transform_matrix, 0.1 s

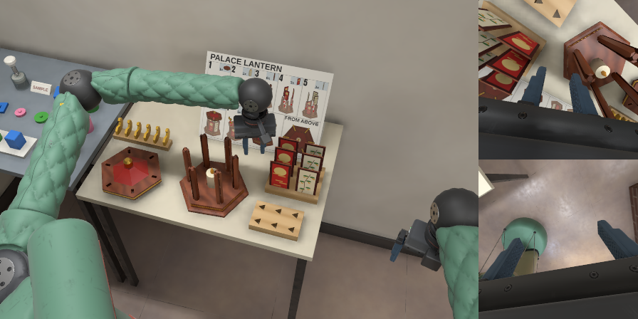R 510 -537 340, 0 0 -100, 0 -100 0, 110. L 717 -28 215, -1 0 -100, -56 83 1, 36. Base. Camera -48 -439 1236, 54 33 -78, 50 -87 -2
right matrix: 1.000 0.000 -0.002 0.510 0.000 -1.000 0.001 -0.537 -0.002 -0.001 -1.000 0.340; gripper: 0.110
left matrix: -0.828 -0.560 -0.009 0.717 -0.560 0.828 0.000 -0.028 0.007 0.005 -1.000 0.215; gripper: 0.036
base: 0.000 0.000 0.000

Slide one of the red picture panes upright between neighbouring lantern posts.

right matrix: 1.000 0.000 -0.002 0.510 0.000 -1.000 0.002 -0.538 -0.002 -0.002 -1.000 0.339
left matrix: -0.608 -0.794 -0.001 0.735 -0.794 0.608 -0.002 -0.060 0.003 -0.001 -1.000 0.218; gripper: 0.024
